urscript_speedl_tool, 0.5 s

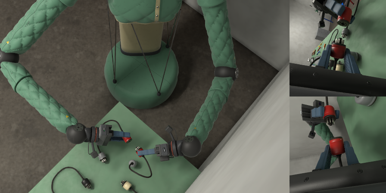R -47 1406 368, 96 28 1, -27 94 -19, 31. L 21 1404 298, -96 26 -8, 24 95 21, 30. Camera 1502, 2 93 37, 100 -2 0

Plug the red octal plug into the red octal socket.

speedl(in_tool([0.004, -0.004, 0.014, 0.11, 0.01, 0.08]), a=5) # right
rq_move(255) # right
speedl(in_tool([0.004, -0.006, 0.015, 0.08, 0.04, 0.12]), a=5) # left
rq_move(254) # left
